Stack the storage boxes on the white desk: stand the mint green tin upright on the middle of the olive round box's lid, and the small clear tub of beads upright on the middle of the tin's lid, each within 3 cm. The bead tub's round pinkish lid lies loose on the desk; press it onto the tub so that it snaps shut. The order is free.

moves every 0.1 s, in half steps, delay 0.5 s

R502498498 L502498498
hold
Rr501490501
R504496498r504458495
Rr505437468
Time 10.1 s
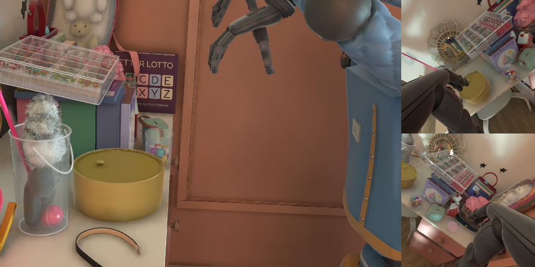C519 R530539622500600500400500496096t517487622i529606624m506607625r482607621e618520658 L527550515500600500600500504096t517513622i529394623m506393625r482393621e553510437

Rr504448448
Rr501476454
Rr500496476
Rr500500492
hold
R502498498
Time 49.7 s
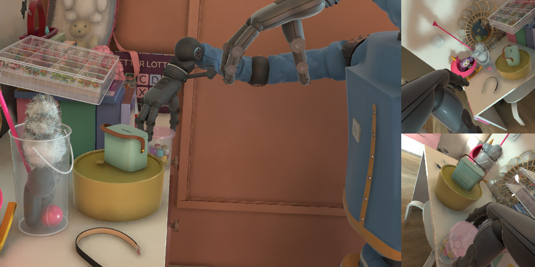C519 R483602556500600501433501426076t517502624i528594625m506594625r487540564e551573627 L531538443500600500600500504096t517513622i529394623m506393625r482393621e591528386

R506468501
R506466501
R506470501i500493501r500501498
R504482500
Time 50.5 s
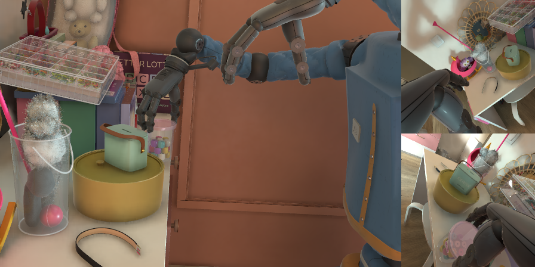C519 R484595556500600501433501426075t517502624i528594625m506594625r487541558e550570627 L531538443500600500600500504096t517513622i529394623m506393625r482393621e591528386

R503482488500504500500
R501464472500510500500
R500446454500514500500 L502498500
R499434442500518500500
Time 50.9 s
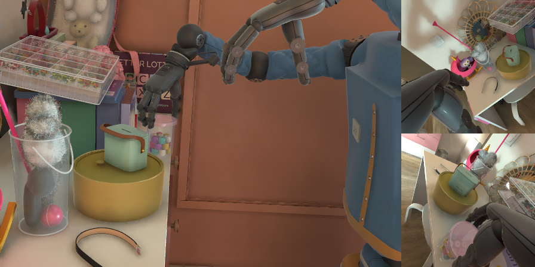C519 R484594556500600501433501426075t517502624i528594625m506594625r487542556e550570627 L531538443500600500600500504096t517513622i529394623m506393625r482393621e591528386

R498426434500520502500
R497422429500522502500
R499418428500522500500e466442429
R499418428500522500500
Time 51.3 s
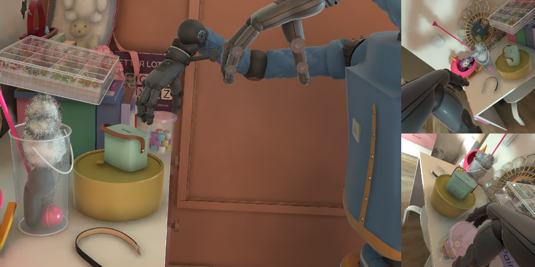C519 R484588550501600501428501430075t517502624i528594625m506594625r487542556e547567623 L531538443500600500600500504096t517513622i529394623m506393625r482393621e591528386

R497420427500522502500
R493426427500522502500
R477436424500522500500
R461452424498522500500
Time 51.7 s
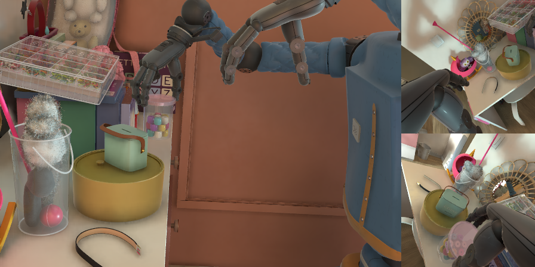C519 R483571535501600501418501443075t517502624i528594625m506594625r487542556e539557609 L531538443500600500600500504096t517513622i529394623m506393625r482393621e591528386

R452474431500520502500
R451490445500518502500
R467508467500512502500e511480447
R485520489e503492484
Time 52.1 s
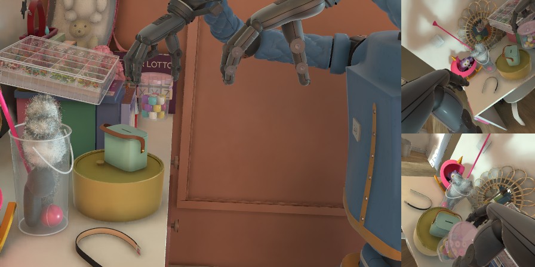C519 R480556518501600501409501458075t517502624i528594625m506594625r487542556e535543590 L531538443500600500600500504096t517513622i529394623m506393625r482393621e591528386

R496516502e500502502
hold
hold
Rt500513500r500501500
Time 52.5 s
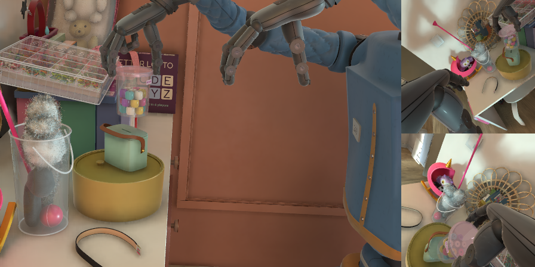C519 R470554505501600501405501470075t517502624i528594625m506594625r487542556e537536571 L531538443500600500600500504096t517513622i529394623m506393625r482393621e591528386

hold
hold
hold
R503496506
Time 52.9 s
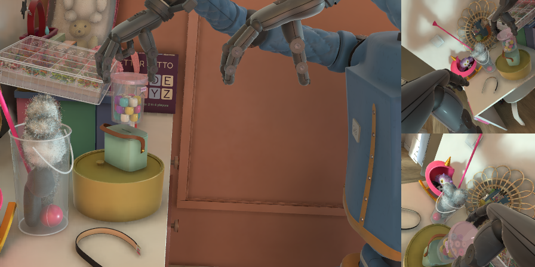C519 R470556505501600501405501470075t517502624i528594625m506594625r487542556e536536572 L531538443500600500600500504096t517513622i529394623m506393625r482393621e591528386

hold
hold
hold
R504508502
R504518502
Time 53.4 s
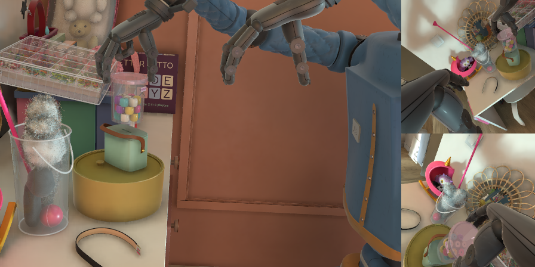C519 R470556505500600501405501470075t516502624i528594625m506594625r486543556e536536572 L531538443500600500600500504096t517513622i529394623m506393625r482393621e591528386

R504520504
R504514502
R504510502
R504508502
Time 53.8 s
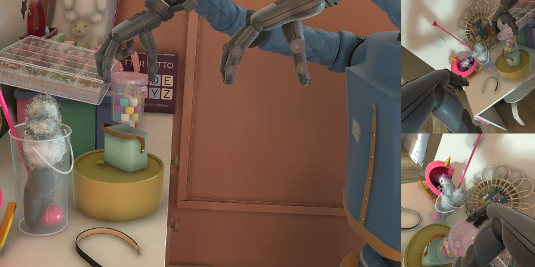C519 R470556506501600501405501470075t516502624i528594625m506594625r486543556e536536573 L531538443500600500600500504096t517513622i529394623m506393625r482393621e591528386

R502504504
hold
hold
Rt502513501m500493500
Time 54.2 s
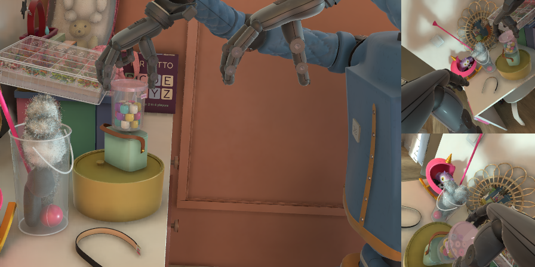C519 R470561506501600501405501470075t516502624i528594625m506594625r486543556e536539574 L531538443500600500600500504096t517513622i529394623m506393625r482393621e591528386

hold
hold
R504496500
hold
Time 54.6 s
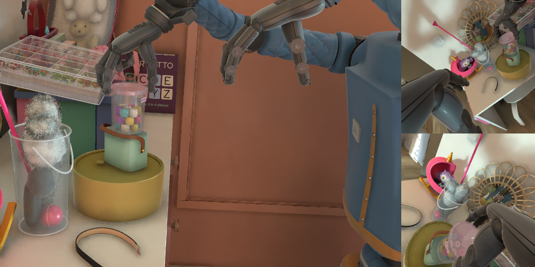C519 R470562506501600501405501470075t516502624i528594625m506594625r486543556e535540574 L531538443500600500600500504096t517513622i529394623m506393625r482393621e591528386

hold
hold
Rt500507500i500497500m500497500
Rt499500500i500499500m500499500
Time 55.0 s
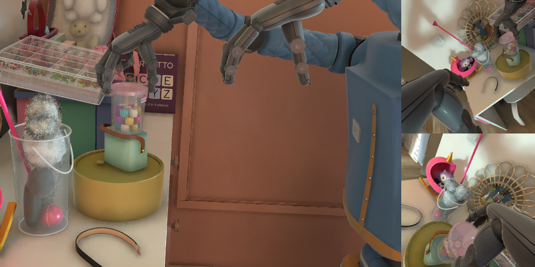C519 R470562506501600501405501470075t517502624i528594625m506593625r486543556e535540574 L531538443500600500600500504096t517513622i529394623m506393625r482393621e591528386

Rt500499500i500501500m500501500
Rt500499500i500502500m500502500
Rt501499500i500503500m500503500
Rt500498500i500503500m500503500
Rt500491500i501508500m500508500r500499504
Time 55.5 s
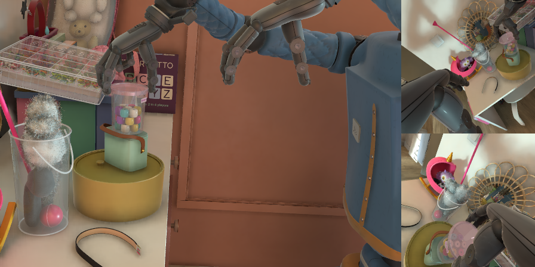C519 R470562506501600501405501470077t517501624i528594625m506594625r486543556e535540574 L531538443500600500600500504096t517513622i529394623m506393625r482393621e591528386

Rt500491499m500508500r500497506
Rr500497507
Rr500499506
Rr500500504
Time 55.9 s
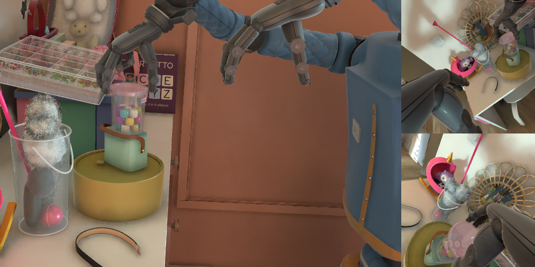C519 R470562506501600501405501470082t517499624i528597625m506597625r486543556e535540574 L531538443500600500600500504096t517513622i529394623m506393625r482393621e591528386

Rt500499500r500500503
hold
Rr500500501
hold
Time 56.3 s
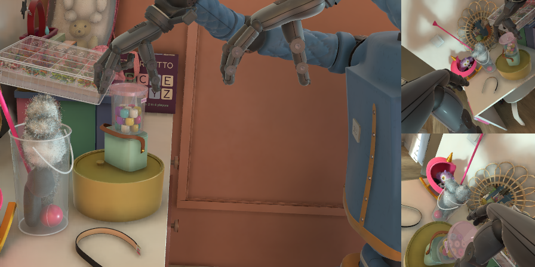C519 R470562506501600501405501470096t517490623i529604624m506604625r487540564e535540574 L531538443500600500600500504096t517513622i529394623m506393625r482393621e591528386

hold
R504488502
R504472502
R506456505
R509446507
R523444516
